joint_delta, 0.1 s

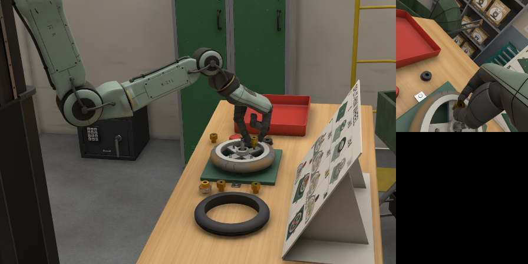R joints -48 5 99 -11 -69 18, 452 390 80, 0 0 -100, 86 51 0, 7, tips 19 38 148, 21 73 150, 8 55 76, -13 52 68. Torso joints 828. Camera 1049 -1080 804, -42 81 -41, 89 45 -5

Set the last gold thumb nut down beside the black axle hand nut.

R500501507500492499493t503515495i502486495m500499501r500500500
